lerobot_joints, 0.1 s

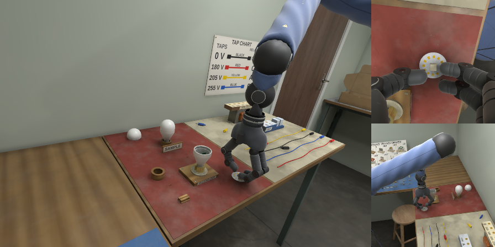R joints 116 20 -128 127 -54 3 27, 564 -58 26, -1 -1 -100, -96 28 1, 17, tips 0 -21 159, 15 19 160, -15 19 160. Torso joints 642. Base. Camera 432 504 405, 50 -78 -39, -81 -58 12
{"j1.pos": 115.5, "j2.pos": 19.9, "j3.pos": -128.2, "j4.pos": 127.4, "j5.pos": -53.6, "j6.pos": 3.3, "j7.pos": 26.5, "grip.pos": 11, "thumb_x.pos": 0.0, "thumb_y.pos": -20.7, "thumb_z.pos": 158.5, "index_x.pos": 15.2, "index_y.pos": 19.0, "index_z.pos": 160.3, "middle_x.pos": -15.2, "middle_y.pos": 19.2, "middle_z.pos": 159.8, "t1.pos": 642.4, "forward.pos": 0.0, "left.pos": 0.0, "turn_left.pos": 0.0}

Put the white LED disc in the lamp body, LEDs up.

{"j1.pos": 114.8, "j2.pos": 19.8, "j3.pos": -128.5, "j4.pos": 127.4, "j5.pos": -53.5, "j6.pos": 2.1, "j7.pos": 26.6, "grip.pos": 11, "thumb_x.pos": 0.0, "thumb_y.pos": -20.9, "thumb_z.pos": 158.6, "index_x.pos": 15.2, "index_y.pos": 19.1, "index_z.pos": 160.2, "middle_x.pos": -15.2, "middle_y.pos": 19.3, "middle_z.pos": 159.7, "t1.pos": 642.5, "forward.pos": 0.1, "left.pos": 0.0, "turn_left.pos": 0.0}
